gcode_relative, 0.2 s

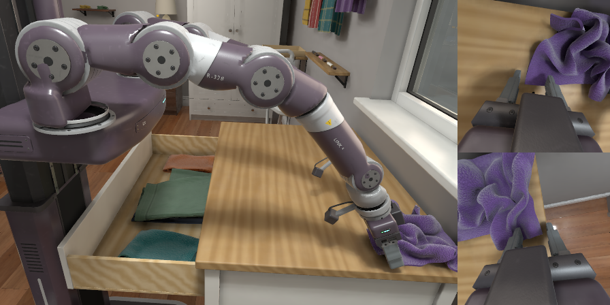R 691 -139 191, 48 1 -88, 0 -100 -1, 51. L 711 86 187, 51 -12 -85, -14 -99 6, 53. Base. Camera 345 -694 680, -3 90 -43, 100 5 3

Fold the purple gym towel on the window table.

T1 G91 G1 X1.1 Y0.2 Z-6.7
T2 G91 G1 X0.8 Y0.0 Z-7.0
